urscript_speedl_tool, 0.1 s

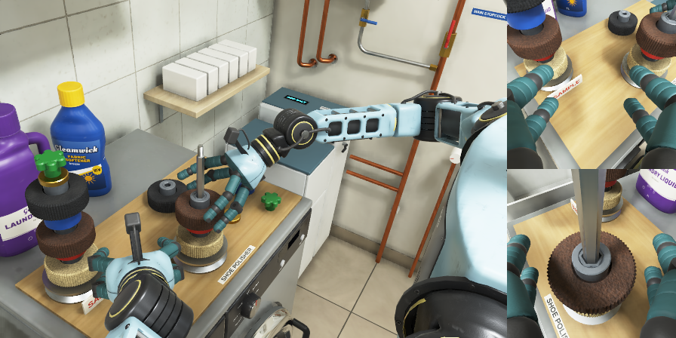R -60 528 653, -76 51 -40, -47 0 88, 112, tips 19 -65 131, 19 65 131, -19 65 131, -19 -65 131. L -140 504 472, -28 50 82, 95 0 32, 70, tips 19 43 131, 19 -43 131, -19 -43 131, -19 43 131. Base. Camera 678, 4 57 82, 100 -7 0

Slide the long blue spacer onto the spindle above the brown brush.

speedl(in_tool([-0.136, 0.039, -0.174, -0.48, 0.05, 0.25]), a=5) # right
rq_move(0) # right
set_thumb([0.000, 0.025, -0.002]) # right
set_index([0.000, -0.030, 0.000]) # right
set_middle([0.000, -0.025, 0.002]) # right
set_ring([0.000, 0.021, -0.002]) # right
speedl(in_tool([0.000, 0.000, 0.000, 0.00, 0.00, 0.00]), a=5) # left
rq_move(97) # left
set_thumb([0.000, 0.000, 0.000]) # left
set_index([0.000, 0.000, 0.000]) # left
set_middle([0.000, 0.000, 0.000]) # left
set_ring([0.000, 0.000, 0.000]) # left
set_base([0.000, 0.000, 0.00])
